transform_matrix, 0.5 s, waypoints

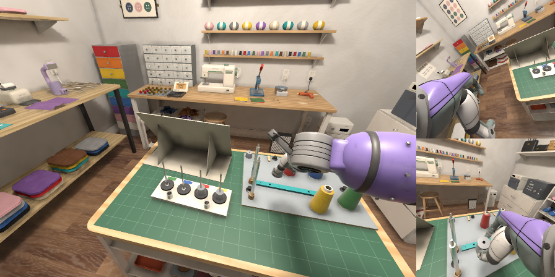R 520 -324 183, 35 18 -92, 46 -89 0, 13, tips 15 28 124, 15 67 125, 6 45 63, -10 43 56. L 401 418 441, 0 0 -100, -100 0 0, 40, tips 15 -9 116, 15 -84 116, 7 -43 74, -10 -40 66. Base. Camera 172 -17 559, 83 -16 -54, -19 -98 0
right matrix: 0.818 0.456 0.350 0.520 0.419 -0.890 0.180 -0.324 0.394 -0.001 -0.919 0.183; gripper: 0.013; thumb: 0.015 0.028 0.124; index: 0.015 0.067 0.125; middle: 0.006 0.045 0.063; ring: -0.010 0.043 0.056
left matrix: 0.001 -1.000 0.000 0.401 -1.000 -0.001 -0.003 0.418 0.003 0.000 -1.000 0.441; gripper: 0.040; thumb: 0.015 -0.009 0.116; index: 0.015 -0.084 0.116; middle: 0.007 -0.043 0.074; ring: -0.010 -0.040 0.066
base: 0.000 0.000 0.000

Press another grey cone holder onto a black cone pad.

right matrix: 0.827 0.439 0.351 0.536 0.402 -0.899 0.176 -0.253 0.393 -0.004 -0.920 0.260; gripper: 0.000; thumb: 0.016 0.043 0.120; index: 0.017 0.053 0.121
left gripper: 0.039; thumb: 0.015 -0.009 0.115; index: 0.015 -0.085 0.116; ring: -0.010 -0.040 0.065
